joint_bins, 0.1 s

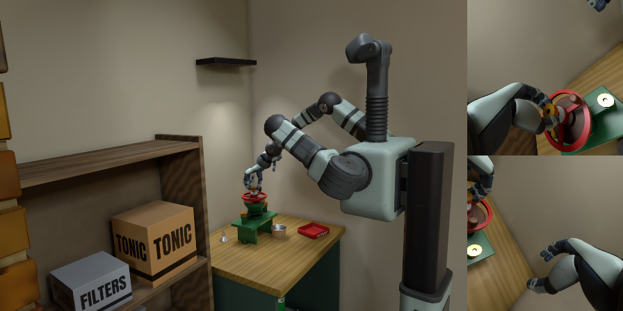R joints 135 -9 -24 81 -38 -14 0, 633 -196 267, -1 -1 -100, 94 33 -1, 46, tips 12 10 105, 20 69 105, 5 68 105, -9 34 55. L joints 118 -10 61 71 73 0 7, 576 -17 228, 0 2 -100, -95 -31 -1, 20, tips 14 -23 104, 20 -55 105, 5 -55 105, -8 -35 48. Torso joints 761. Base. Camera -330 1076 639, 67 -72 -18, -74 -67 -5

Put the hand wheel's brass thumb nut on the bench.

128 128 128 128 128 128 128 146 128 128 128 128 128 128 128 128 128 128 128 128 133 127 124 129 125 123 130 17 128 128 128 128 128 128 128 128 128 128 128 128 128 128 128 128
